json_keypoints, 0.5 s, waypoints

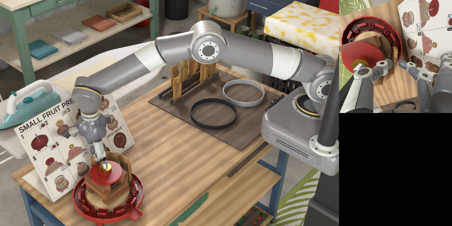R 583 513 177, 8 -4 -100, 96 -28 8, 15, tips 0 -20 176, 30 117 163, 0 18 179, -30 118 163. Base. Camera -435 1197 1266, 55 -57 -61, -72 -69 0
{"arm": {"points": [574.3, 517.8, 296.1, 566.7, 517.8, 175.1, 600.1, 508.0, 178.0], "thumb": [0.0, -19.9, 175.9], "index": [30.3, 117.1, 163.3], "middle": [0.0, 18.3, 178.5], "ring": [-30.3, 117.6, 162.9]}, "base": [0.0, 0.0, 0.000]}

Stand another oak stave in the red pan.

{"arm": {"points": [583.0, 489.1, 337.3, 572.9, 491.8, 215.9, 610.7, 474.7, 219.6], "thumb": [0.0, -23.9, 175.9], "index": [30.3, 125.2, 156.8], "middle": [0.0, 21.9, 178.5], "ring": [-30.3, 124.6, 157.4]}}
